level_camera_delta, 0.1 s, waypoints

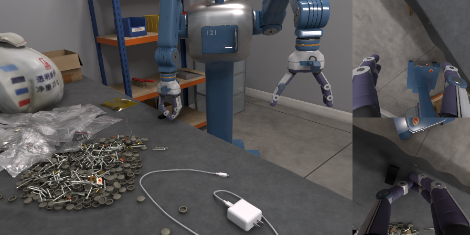R -53 432 1019, -2 100 -5, 92 0 -38, 0, tips 0 -4 145, 12 4 147, -12 6 146. L 340 296 752, 0 100 0, -99 0 13, 126, tips 0 75 145, 12 -74 147, -12 -74 147. Camera 450, -3 40 92, 100 7 0

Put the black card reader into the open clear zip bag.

R500491500500500500500t500494500i500505500m500506500 L500500500500500500500
